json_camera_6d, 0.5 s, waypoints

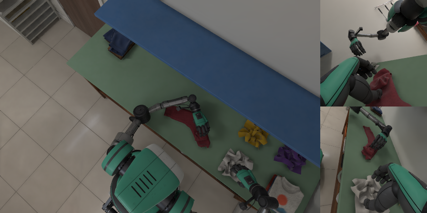R 414 383 1011, 0 28 96, -38 -89 26, 56, tips 15 12 124, 21 82 125, 4 82 125, -12 82 122, -28 84 109. L 252 164 1180, 21 80 56, -25 -52 82, 41, tips 15 -19 124, 21 -75 126, 4 -75 125, -12 -75 122, -28 -78 110. Base. Camera 1219, 0 -27 -96
{"right": {"position": [0.414, 0.383, 1.011], "rotation": [-0.925, 0.365, -0.105, -0.380, -0.887, 0.264], "gripper": 0.056, "thumb": [0.015, 0.012, 0.124], "index": [0.021, 0.082, 0.125], "middle": [0.004, 0.082, 0.125], "ring": [-0.012, 0.082, 0.122], "little": [-0.028, 0.084, 0.109]}, "left": {"position": [0.252, 0.164, 1.180], "rotation": [-0.946, 0.312, -0.088, -0.247, -0.516, 0.821], "gripper": 0.041, "thumb": [0.015, -0.019, 0.124], "index": [0.021, -0.075, 0.126], "middle": [0.004, -0.075, 0.125], "ring": [-0.012, -0.075, 0.122], "little": [-0.028, -0.078, 0.110]}, "base": [0.000, 0.000, 0.000]}

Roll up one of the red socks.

{"right": {"position": [0.414, 0.383, 1.011], "rotation": [-0.925, 0.365, -0.105, -0.380, -0.887, 0.263], "gripper": 0.056, "thumb": [0.015, 0.011, 0.124], "index": [0.021, 0.082, 0.125], "middle": [0.004, 0.083, 0.125], "ring": [-0.013, 0.082, 0.121], "little": [-0.028, 0.084, 0.109]}, "left": {"position": [0.248, 0.149, 1.175], "rotation": [-0.947, 0.309, -0.086, -0.299, -0.756, 0.582], "gripper": 0.043, "thumb": [0.015, -0.018, 0.124], "index": [0.021, -0.076, 0.126], "middle": [0.004, -0.076, 0.125], "ring": [-0.012, -0.076, 0.122], "little": [-0.028, -0.078, 0.110]}, "base": [0.000, 0.000, 0.000]}
